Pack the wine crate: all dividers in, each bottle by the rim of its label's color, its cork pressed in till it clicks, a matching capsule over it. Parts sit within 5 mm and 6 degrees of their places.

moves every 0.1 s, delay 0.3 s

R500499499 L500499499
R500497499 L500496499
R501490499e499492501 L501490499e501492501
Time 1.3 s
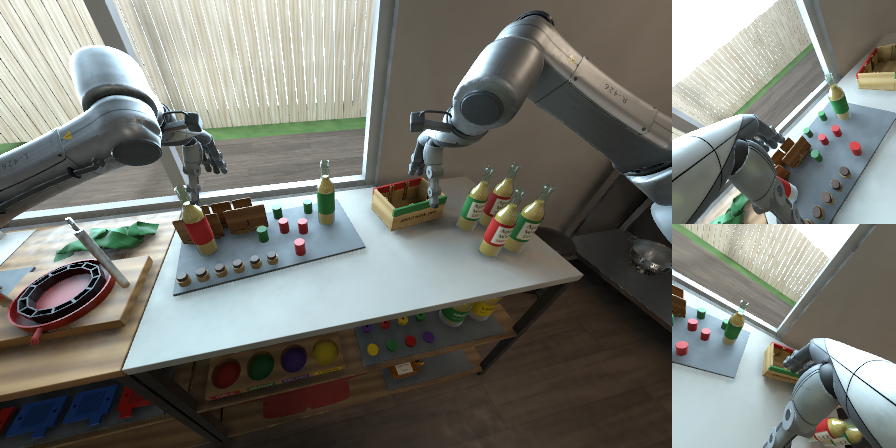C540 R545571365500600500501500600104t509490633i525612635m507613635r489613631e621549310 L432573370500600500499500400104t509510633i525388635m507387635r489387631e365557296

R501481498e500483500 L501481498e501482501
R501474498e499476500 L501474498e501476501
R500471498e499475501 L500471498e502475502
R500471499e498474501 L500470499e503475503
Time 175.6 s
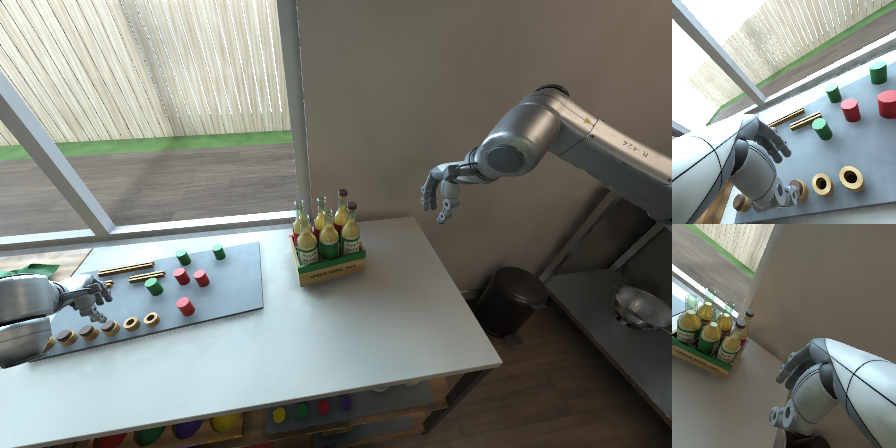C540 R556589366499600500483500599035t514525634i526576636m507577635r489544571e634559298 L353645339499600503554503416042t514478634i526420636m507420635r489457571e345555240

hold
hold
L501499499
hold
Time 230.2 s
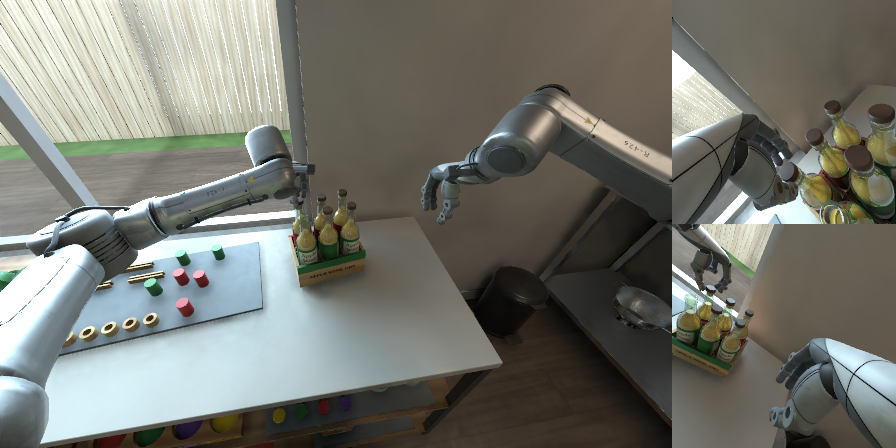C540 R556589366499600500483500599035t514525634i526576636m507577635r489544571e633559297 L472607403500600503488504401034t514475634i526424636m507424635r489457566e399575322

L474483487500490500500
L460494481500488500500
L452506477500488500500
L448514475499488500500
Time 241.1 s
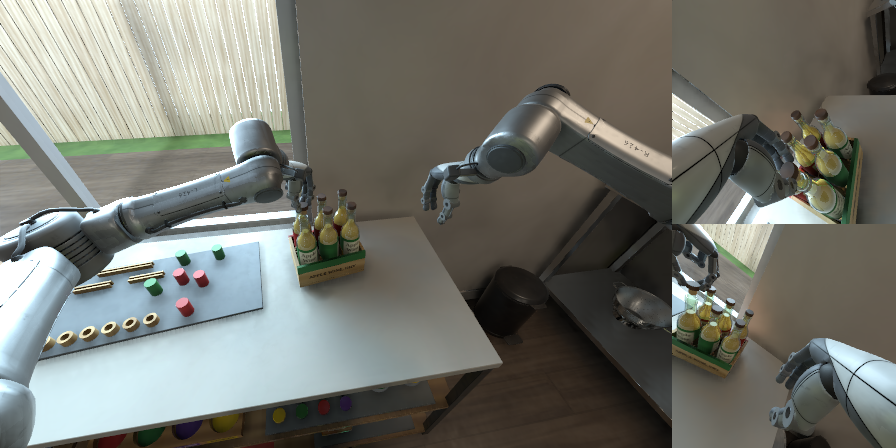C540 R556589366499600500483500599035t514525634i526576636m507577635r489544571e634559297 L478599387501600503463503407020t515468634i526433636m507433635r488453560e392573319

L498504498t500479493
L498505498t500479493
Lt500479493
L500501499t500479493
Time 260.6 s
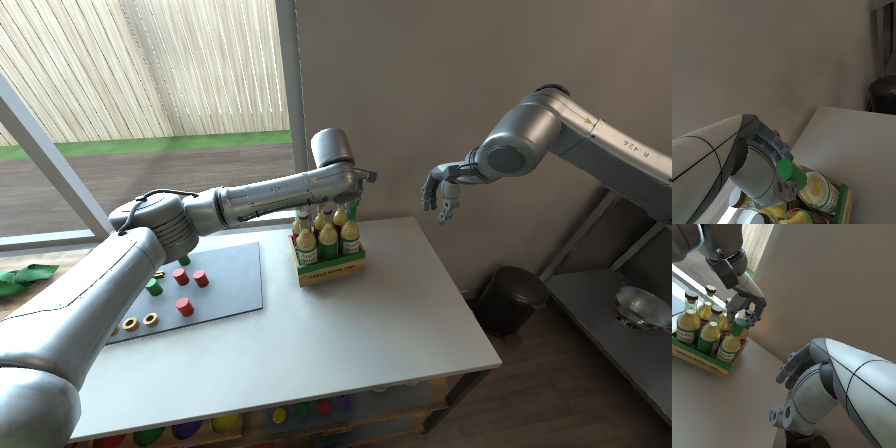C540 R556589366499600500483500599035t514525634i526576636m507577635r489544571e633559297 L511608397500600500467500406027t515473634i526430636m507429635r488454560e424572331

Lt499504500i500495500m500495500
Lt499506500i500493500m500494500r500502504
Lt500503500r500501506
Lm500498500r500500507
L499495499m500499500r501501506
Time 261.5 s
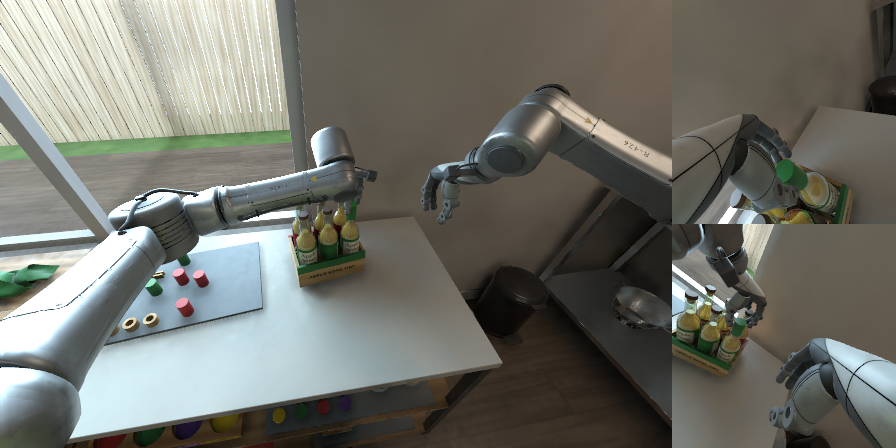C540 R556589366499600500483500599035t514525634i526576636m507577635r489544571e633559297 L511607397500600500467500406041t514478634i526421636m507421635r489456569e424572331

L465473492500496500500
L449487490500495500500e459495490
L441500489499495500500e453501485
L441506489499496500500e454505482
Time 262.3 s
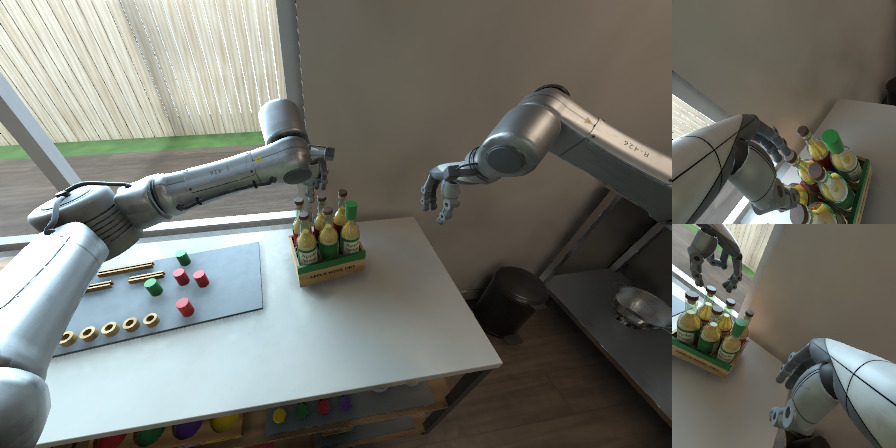C540 R556589366499600500483500599035t514525634i526576636m507577635r489544571e634559297 L484594392500600501476501403047t513481634i526418636m507418635r489457571e404565326

L441510489499496500500
L441510489500496500500
L442509488500497500500e463496466
L442509488500496500500
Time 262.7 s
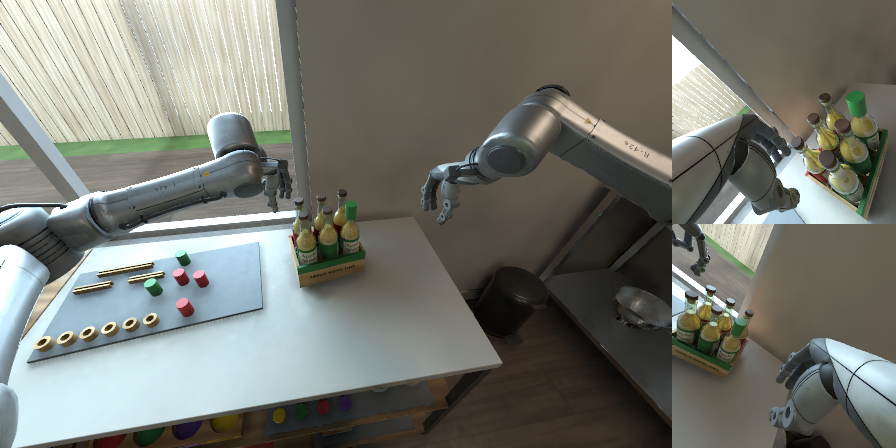C540 R556589366499600500483500599035t514525634i526576636m507577635r489544571e634559297 L460598388500600500482500402047t513481634i526418636m507418635r489457571e385568315

L443509488499496501500
L443510488499496501500
L443511489500496500500
L444514490500496500500
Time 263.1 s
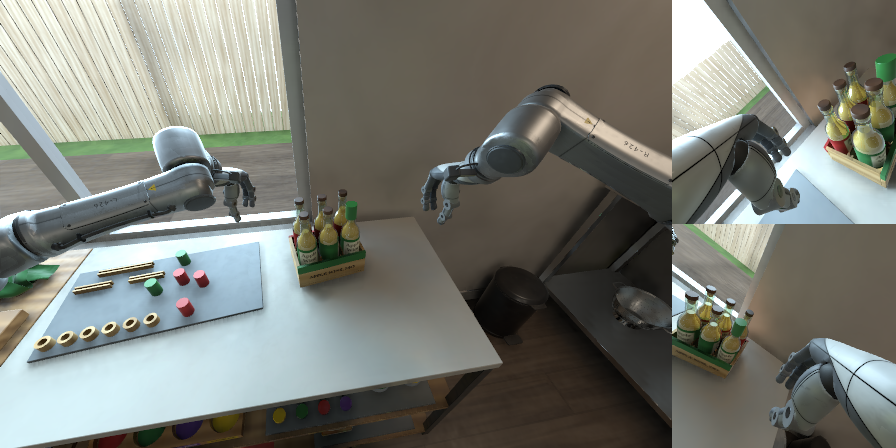C540 R556589366499600500483500599035t514525634i526576636m507577635r489544571e634559297 L436602384500600501487501401047t513481634i526418636m507418635r489457571e369567300

L447520489500495500500
L451528490500495500500
L458537491e490503478
L465544493500498501500
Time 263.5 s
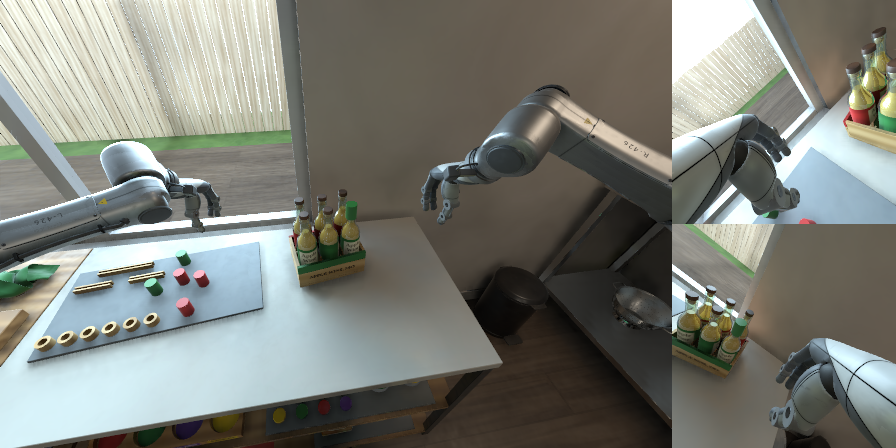C540 R556589366499600500483500599035t514525634i526576636m507577635r489544571e634559297 L416607380500600500492500400047t513481634i526418636m507418635r489457571e358564285

L476550494
L485554496
L492555498
L498550498
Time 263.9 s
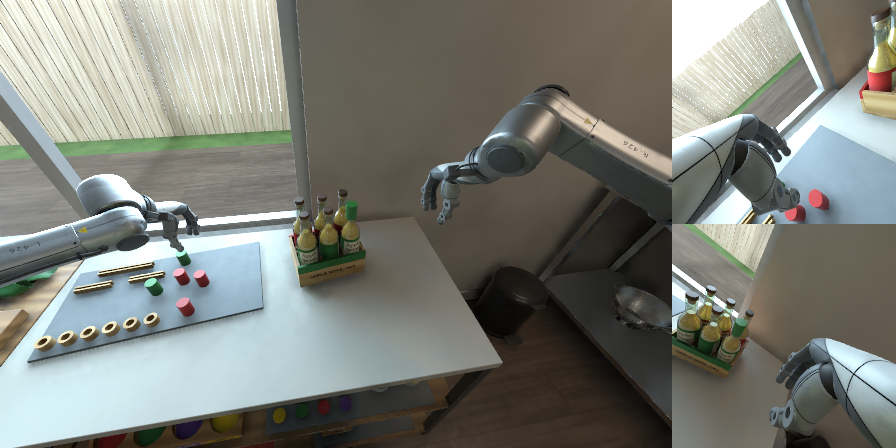C540 R556589366499600500483500599035t514525634i526576636m507577635r489544571e634559297 L397624377500600500497500400047t513481634i526418636m507418635r489457571e353565274

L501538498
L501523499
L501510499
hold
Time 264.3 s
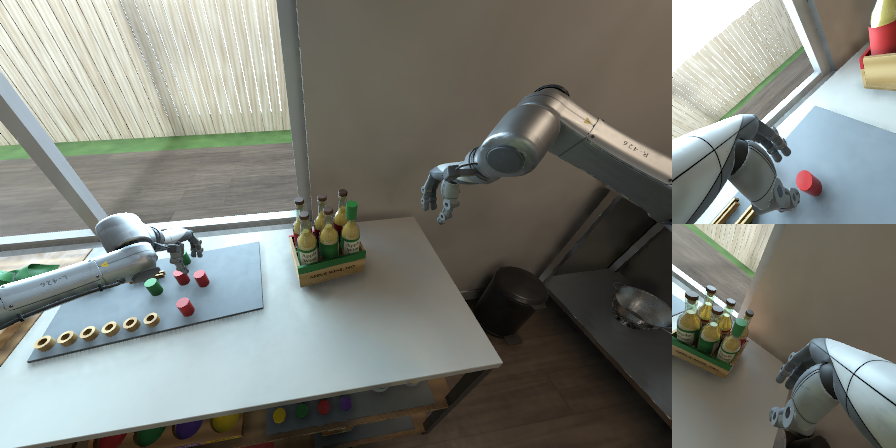C540 R556589366500600500483500599035t514525634i526576636m507577635r489544571e634559297 L394646376500600500497500400047t513481634i526418636m507418635r489457571e354577272

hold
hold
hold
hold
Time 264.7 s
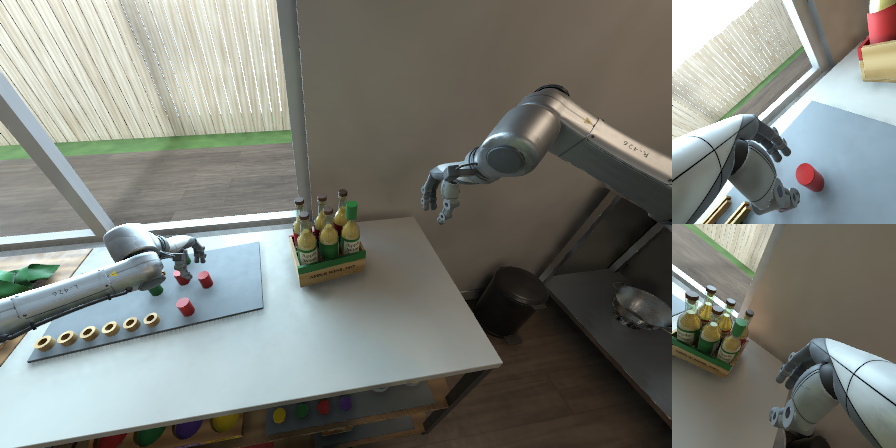C540 R556589366500600500483500599035t514525634i526576636m507577635r489544571e634559297 L394650376500600500497500400047t513481634i526418636m507418635r489457571e355581272

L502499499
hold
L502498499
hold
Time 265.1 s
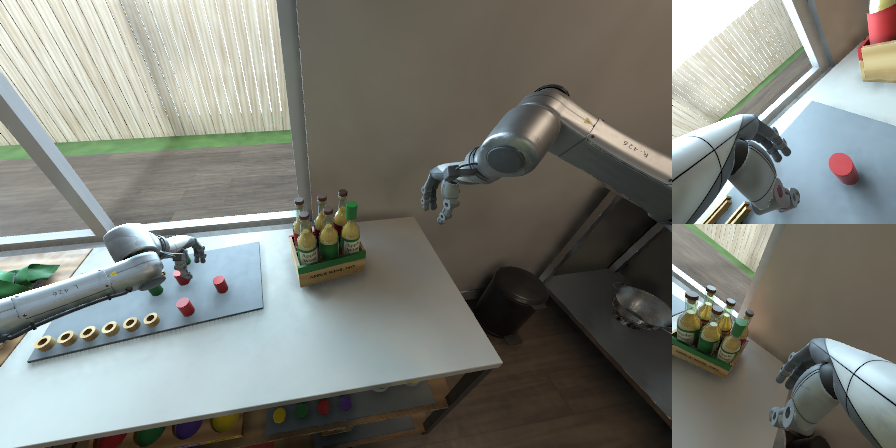C540 R556589366500600500483500599035t514525634i526576636m507577635r489544571e634559297 L394650376500600500497500400047t513481634i526418636m507418635r489457571e355581272

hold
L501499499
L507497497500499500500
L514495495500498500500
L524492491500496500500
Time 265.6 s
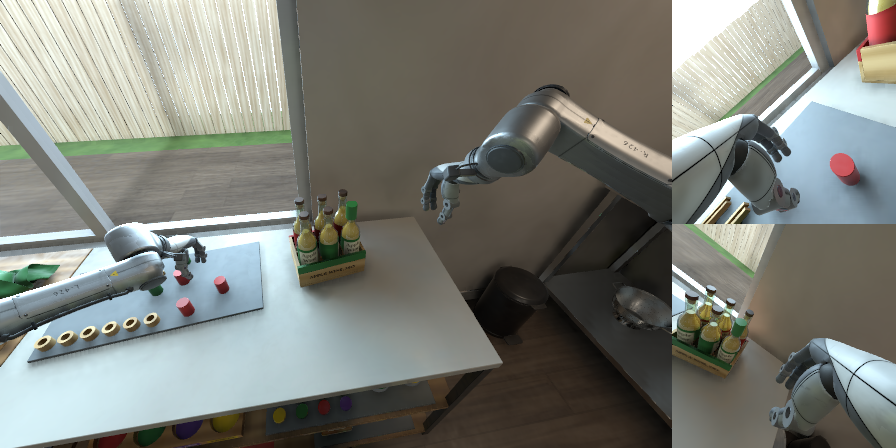C540 R556589366500600500483500599035t514525634i526576636m507577635r489544571e634559297 L394650376500600500497500400047t513481634i526418636m507418635r489457571e355581272

L531491489500495500500
L534493488500495500500e507511508
L531498489500495500500e508512509
L522505492
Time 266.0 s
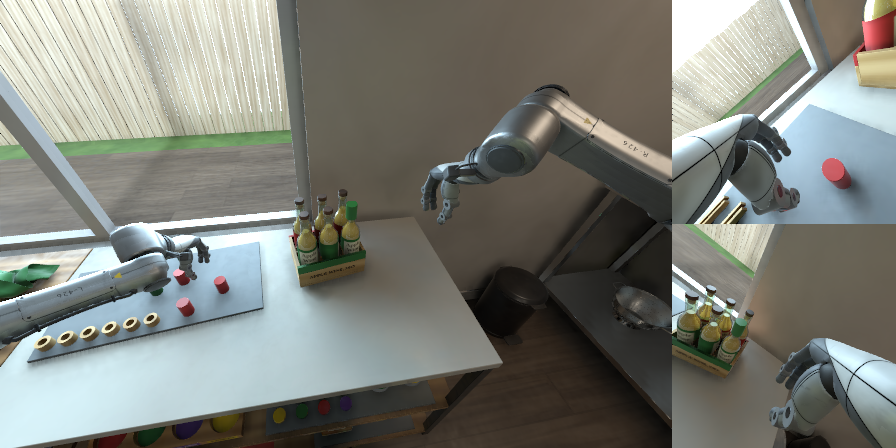C540 R556589366500600500483500599035t514525634i526576636m507577635r489544571e634559297 L399648375500600500500500400047t513481634i526418636m507418635r489457571e356583272

L511510496
L503508498
hold
hold
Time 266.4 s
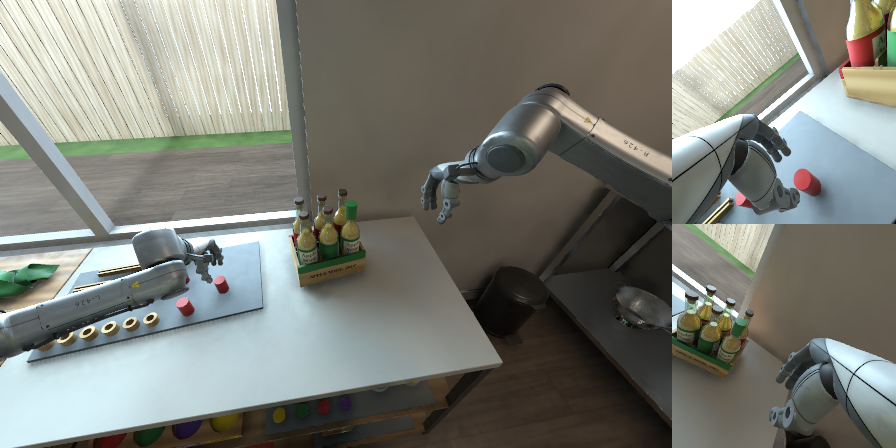C540 R556589366500600500483500599035t514525634i526576636m507577635r489544571e634559297 L411647371500600500507500400047t513481634i526418636m507418635r489457571e358587274

L500499499
L500500499t500497500i499504500m500502500
L500505499t501494500i499507500m500505500
L500511499i500507499m500505500
L500515499t501495500i500507499m500505500
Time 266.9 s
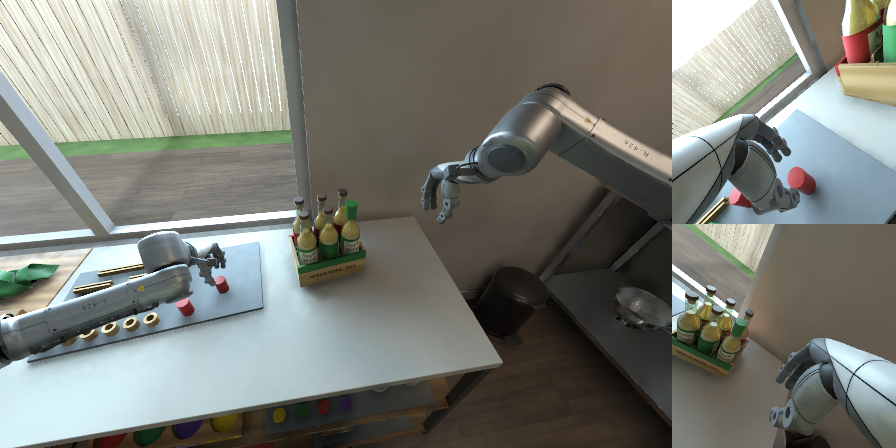C540 R556589366500600500483500599035t514525634i526576636m507577635r489544571e634559297 L412650370500600500506500400047t513481634i526418636m507418635r489457571e359589274

L500516499t501496500i500506500m500505500
L501515499t501496500m500505500
L501513499t501496500i500505500m500505500
L500507499t500501500i500500499m500505500
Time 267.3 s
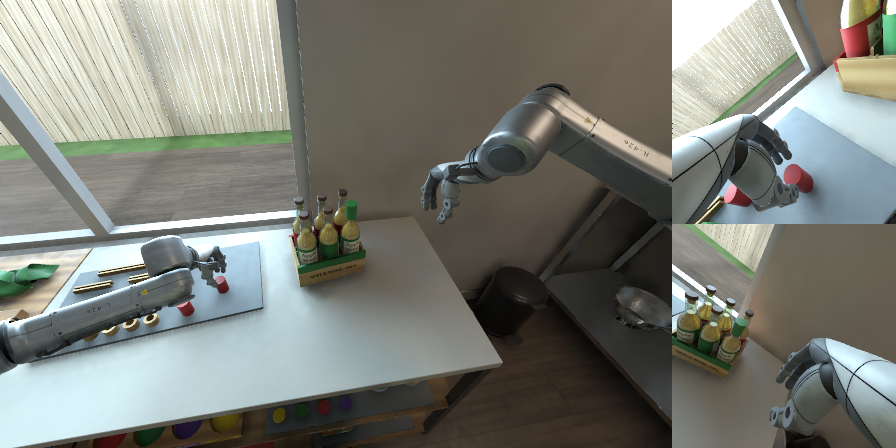C540 R556589366500600500483500599035t514525634i526576636m507577635r489544571e634559297 L412654370500600500506500400035t514475634i526426635m507423635r489457571e360591274

Lm500505500
L500500499t501494499i500504499m500502499r500500499
Lt501487497i499507499m500503498r500500497
Lt501489498i499505500m500501499
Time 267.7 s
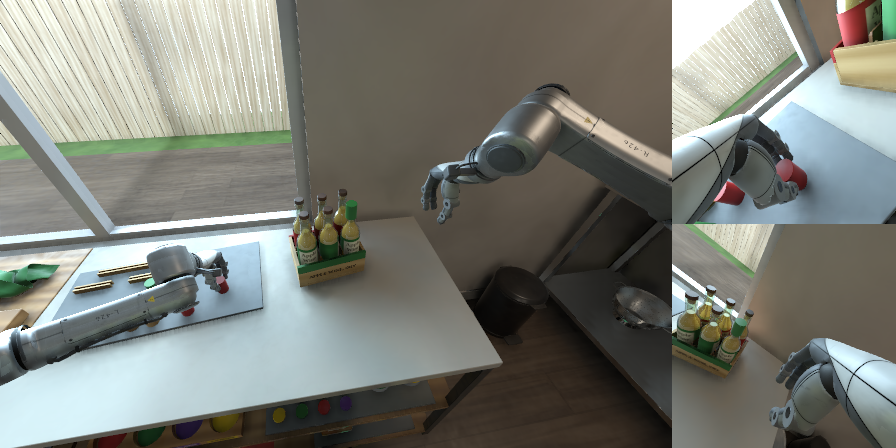C540 R556589366500600500483500599035t514525634i526576636m507577635r489544571e634559297 L412659370500600500506500400028t515473634i526429636m507428636r489457571e361594274

Lt501489498i499505499m500503499r500500497
Lt501489498i499506499r500500497
Lt501490498i499507498m500504498r500500497
Lt501489497r500500497
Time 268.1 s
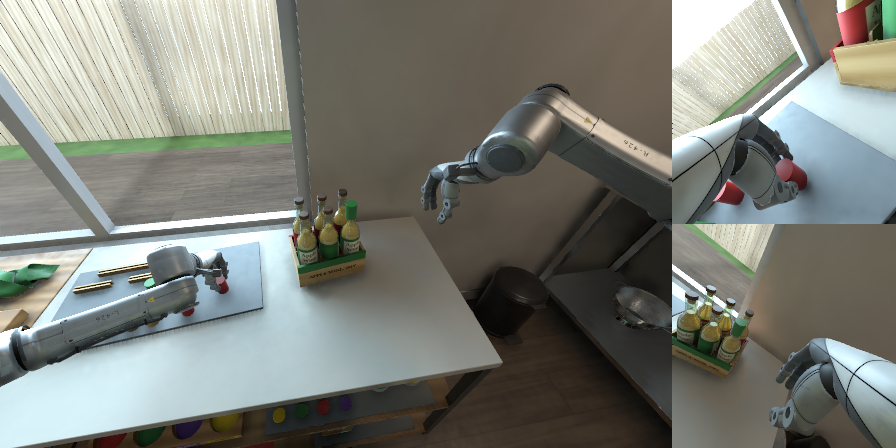C540 R556589366500600500483500599035t514525634i526576636m507577635r489544571e634559297 L412659370500600500506500400027t515472634i526430636m507429635r489457569e361595273

Lt501489497r500499497
L500494499t501488497r500499497
L500484499t501488497r500499497
L503471502500501500500t501488497i499507498
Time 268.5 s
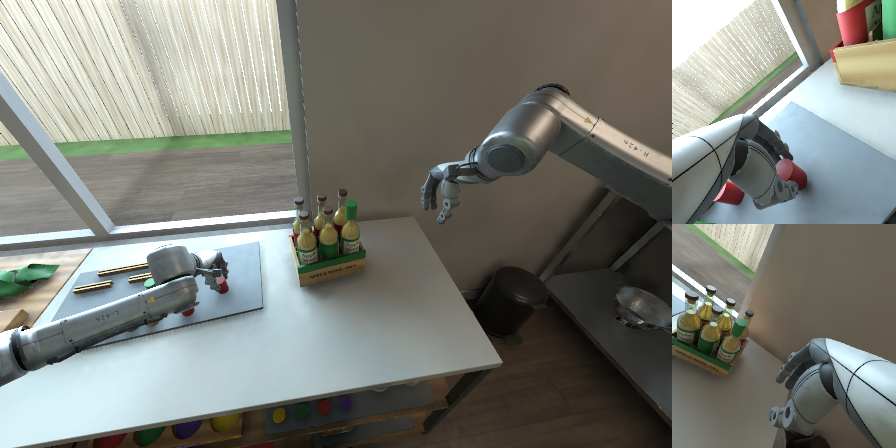C540 R556589366500600500483500599035t514525634i526576636m507577635r489544571e634559297 L412659370500600500506500400026t515472634i526430636m507429635r489457565e361595273

L508460507500503500500t501488497m500505499r500499498
L517455514500504500500t501487497i499508498e503478524
L525457522500504500500t501486497r500498499
L531463528499504500500t501486497i499509498m500506498
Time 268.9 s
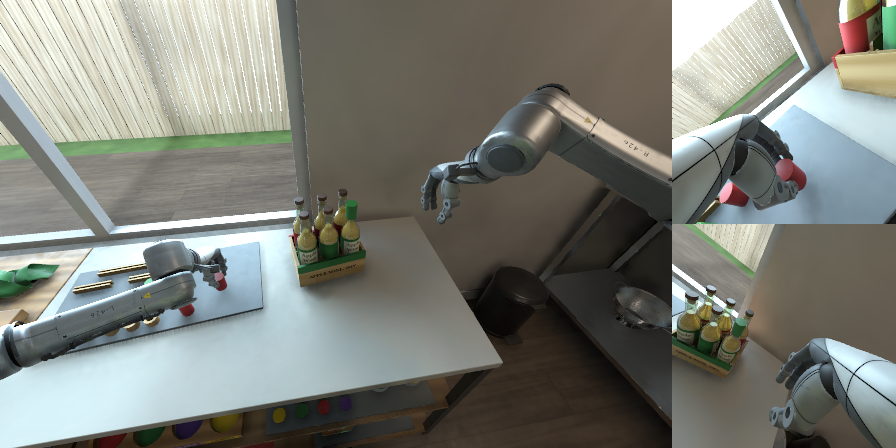C540 R556589366500600500483500599035t514525634i526576636m507577635r489544571e634559297 L412653371500600500506500400026t515472634i526430636m507429635r489456562e360592274

L535468531499504500500t501486497
L536468532500504500500t501486497
L536469532501504500500t501486497
L536469532501504500500t501485497
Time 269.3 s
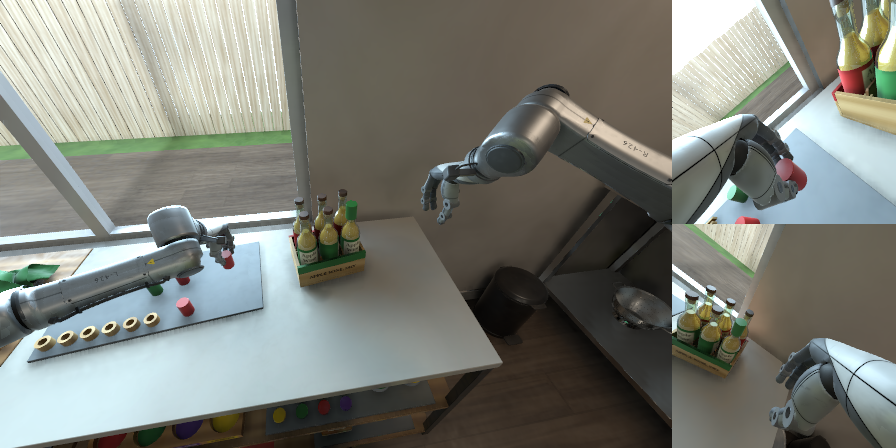C540 R556589366500600500483500599035t514525634i526576636m507577635r489544571e634559297 L421637379500600500500500400026t515472634i526430636m507429635r489454560e363585285

L536470532501503500500t501485496
L536470532500503500500t501485496
L536470532500504500500t501486496
L536469532501504500500t501486496i498509497e538482534
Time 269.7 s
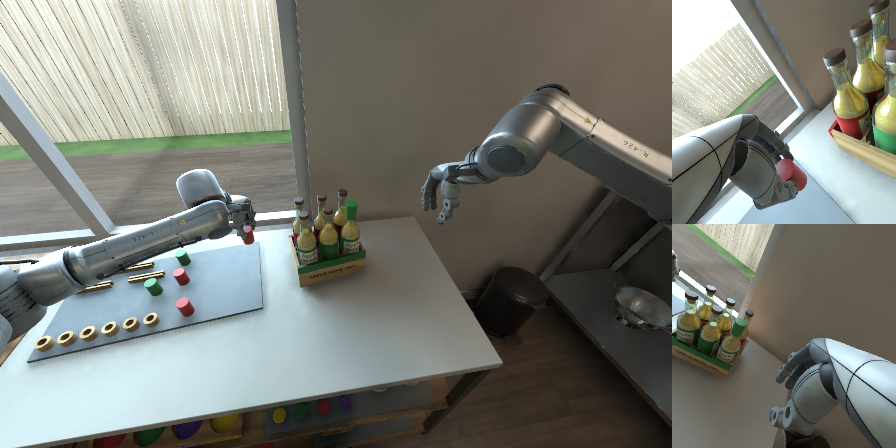C540 R556589366500600500483500599035t514525634i526576636m507577635r489544571e634559297 L436625393500600500495500400026t515472634i526431636m507429635r489453560e375582301

L536469530501504500500t501486497e539481531
L538469528501504500500t501486497e541480529
L541469524501504500500t501485497
L543469519502504500500t502485496m499505498
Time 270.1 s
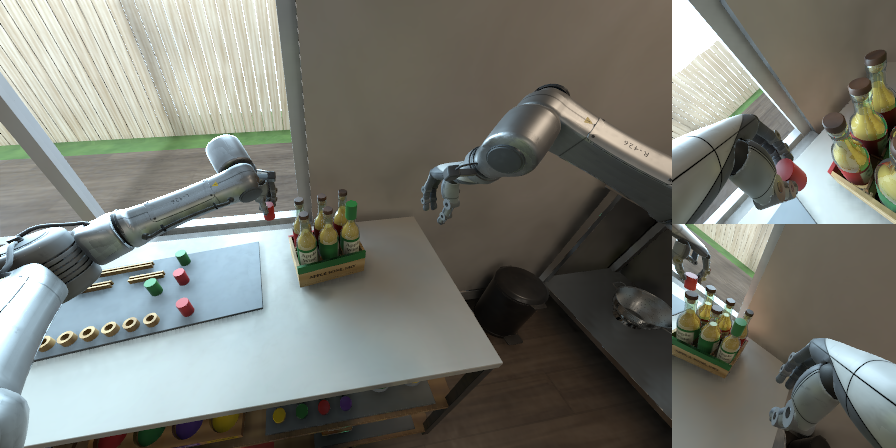C540 R556589366500600500483500599035t514525634i526576636m507577635r489544571e634559297 L449614405500600499490499401026t515472634i526431636m507429635r489453560e389576315

L545469513501504500500
L547470507501504500500
L548470501501504499500t501485496
L548472494501504499500t501486496
